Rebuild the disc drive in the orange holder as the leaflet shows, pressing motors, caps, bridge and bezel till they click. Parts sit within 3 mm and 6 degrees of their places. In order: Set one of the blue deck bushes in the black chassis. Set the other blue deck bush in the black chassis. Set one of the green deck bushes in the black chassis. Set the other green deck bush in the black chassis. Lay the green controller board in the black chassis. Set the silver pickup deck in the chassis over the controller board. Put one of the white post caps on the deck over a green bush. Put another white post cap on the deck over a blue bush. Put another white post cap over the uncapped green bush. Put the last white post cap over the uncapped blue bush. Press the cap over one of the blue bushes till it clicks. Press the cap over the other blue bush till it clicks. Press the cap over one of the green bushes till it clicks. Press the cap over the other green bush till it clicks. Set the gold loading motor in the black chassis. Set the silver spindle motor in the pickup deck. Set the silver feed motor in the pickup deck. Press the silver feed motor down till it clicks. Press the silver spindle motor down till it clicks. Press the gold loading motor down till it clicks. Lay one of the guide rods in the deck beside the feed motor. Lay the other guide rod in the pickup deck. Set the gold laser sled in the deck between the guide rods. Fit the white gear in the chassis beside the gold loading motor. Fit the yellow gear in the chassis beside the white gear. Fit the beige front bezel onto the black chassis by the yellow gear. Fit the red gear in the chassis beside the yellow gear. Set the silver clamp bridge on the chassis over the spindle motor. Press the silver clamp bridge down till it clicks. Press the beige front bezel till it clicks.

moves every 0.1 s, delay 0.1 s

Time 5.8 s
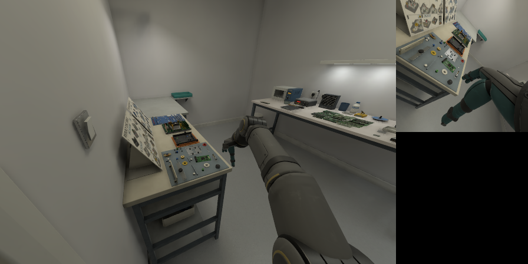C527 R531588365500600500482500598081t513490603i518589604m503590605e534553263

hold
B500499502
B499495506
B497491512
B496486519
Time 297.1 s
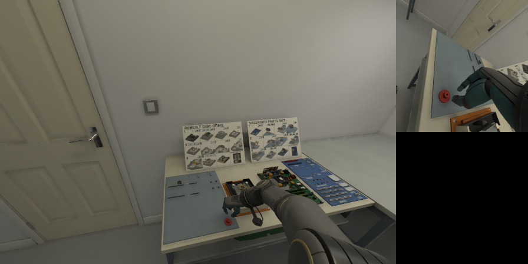C527 R532644337500600500413500549005t513527604i513552605m505537562e537555263

hold
hold
R500500501
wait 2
R500501500t500498500i500501500
R499507499t500496500i500504500
R498515497
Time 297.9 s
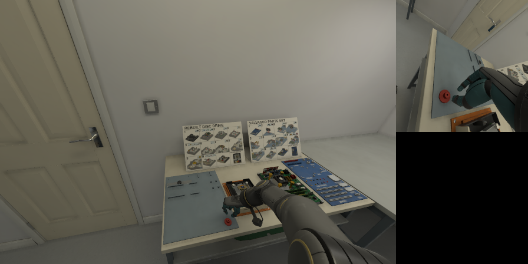C527 R532644337500600500413500549006t513526604i513553605m505537562e537555264

R497519496
R498518497
R499514498
R500510500
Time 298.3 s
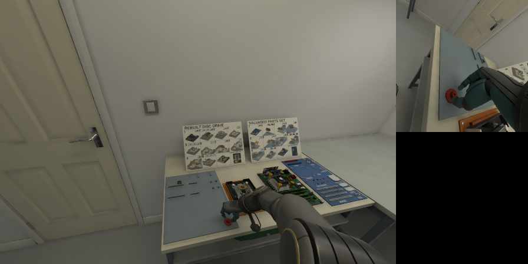C527 R531651336500600500413500549011t513523604i513556605m505537562e536555268

R500506500
hold
hold
hold
Rt500504500i500496500
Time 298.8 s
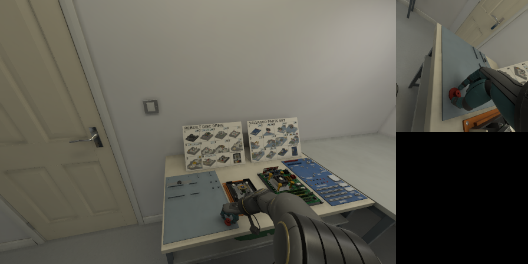C527 R531652335500600500413500549011t513523604i513556605m505537562e535555269

hold
Rt500504500i500495500
Rt500504500i500495500
Ri500495500
Rt500503500i501495500
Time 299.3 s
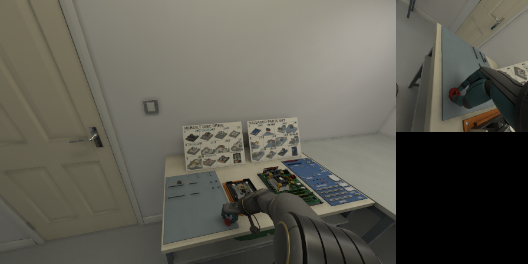C527 R531652335500600500413500549004t513528604i513550606m505537562e535555269

Rt500502499i500497499
Rt500506498i501493497m500500498
Rm500500497
Rt500507498
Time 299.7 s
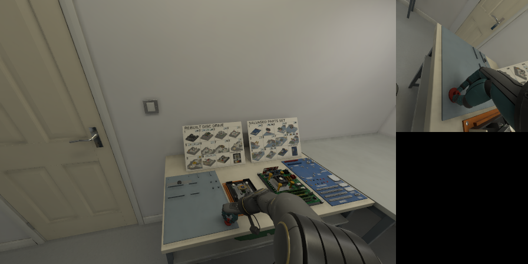C527 R531652335500600500413500549002t513528604i513549605m505537562e535555269

Rm500500497
Rt501507498
Rm500500497
hold
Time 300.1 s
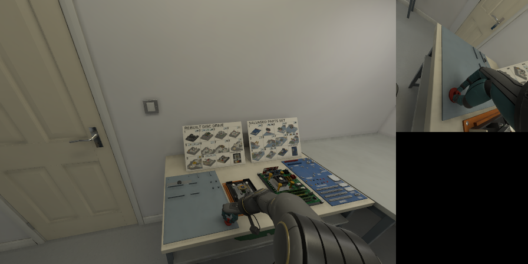C527 R531652335500600500413500549002t513528604i513548605m505537558e535555269

Rm500498499
hold
hold
Rm500498499
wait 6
R500498501
R500495501
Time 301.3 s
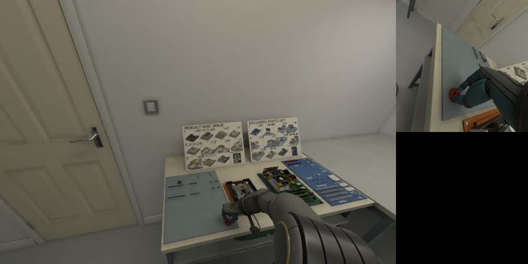C527 R531652335500600500413500549000t513529604i513549605m505534556e535555269

R500491501
R502486501500503500500
R506477503500511500500
R511469506500521500500
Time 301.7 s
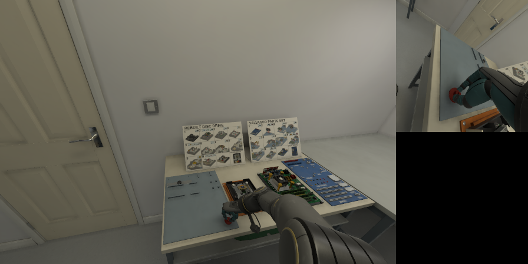C527 R531649336500600500414500551000t513529604i513549605m505534556e538555263

R521469512500533500500
R531474517500543500500
R537484521501548500500
R539492521501550500500
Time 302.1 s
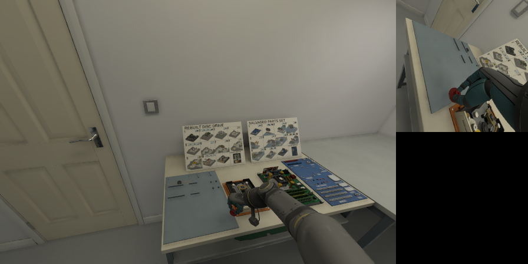C527 R539638340500600500444500583000t513529604i513549605m505534556e538556252

R539497521501550500500
R539500522501549500500
R539501522501547500500
R538503521501543500500
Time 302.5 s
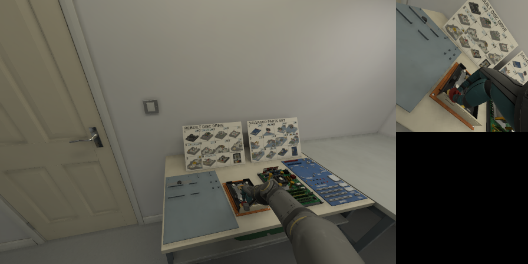C527 R552637347500600501495499600000t513529604i513549605m505534556e534556254

R533507519501535500500
R528510516501527500500
R518511511500517500500
R510509506500510500500
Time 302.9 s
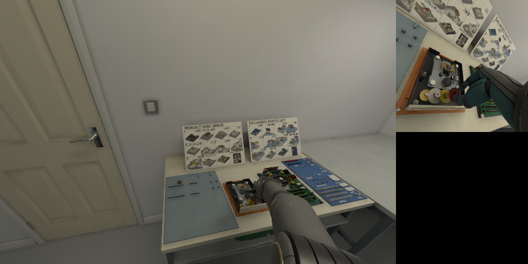C527 R565639354501600501544498590000t513529604i513549605m505534556e531555266

hold
hold
hold
hold
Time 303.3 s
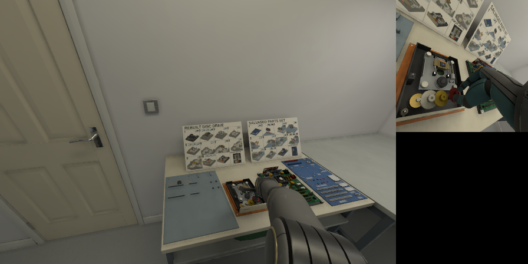C527 R567641355501600501549498587000t513529604i513549605m505534556e531555267

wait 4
R501501500
R501503500
R501505501
R501507501
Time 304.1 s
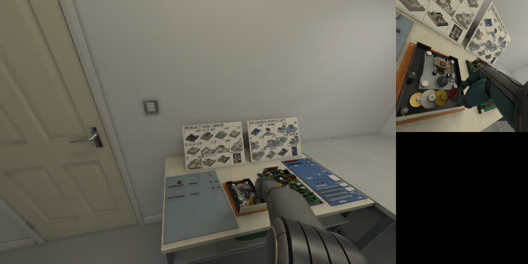C527 R567642355501600501549498587000t513529604i513549605m505534556e531555268

R501507501
R500507500
R500506500
R500506501
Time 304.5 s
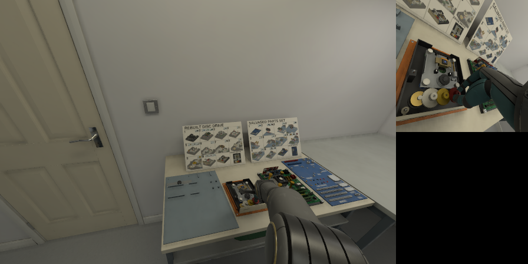C527 R567644355501600501549498587000t513529604i513548605m505534556e532555269

R500504501
hold
hold
Rm499499501
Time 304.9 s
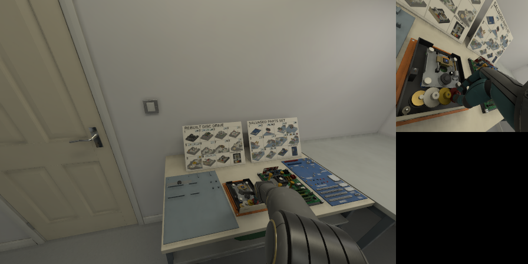C527 R567645355501600501549498587000t513529604i513549605m505534556e532555270

Rt500503499i500497499m500499500
Rt500499500i500501500m500501500
R501498500m500501499
R500497501t500498500i500502500
R498493501499498500500t500498500i500502500
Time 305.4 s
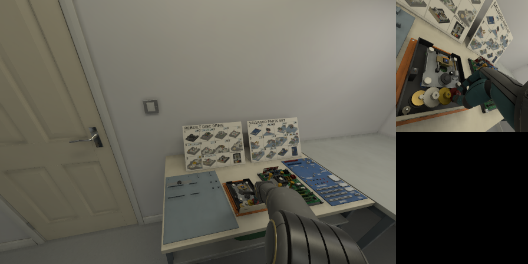C527 R567645355501600501549498587002t513527604i513550605m505534556e532555270

R494489503499496500500t500497500i499503500
R482484508500491500500t500497500i499504500m500500502
R467483513500485500500
R448488520500475500500i500503500m500502504
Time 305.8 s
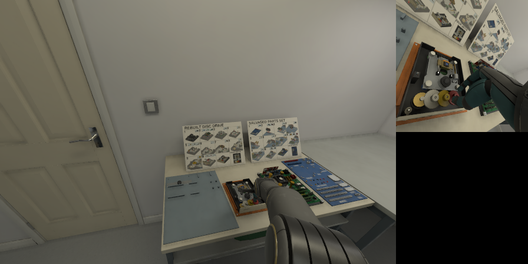C527 R563641357501600501542499591007t512524604i513554605m505534557e531555267

R434494525500465500500t500499500m500501503
R426499528499457501500
R423500529499452501500m500500502
R422500530500449501500
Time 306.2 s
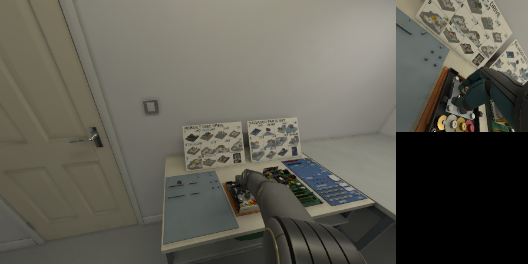C527 R539639365501600500499500600010t512523604i513556605m505535560e532555272

R422500530500447501500m500501501
R422500530500446501500m500501501
R423500530500446501500
R423500529500448501500m500501501
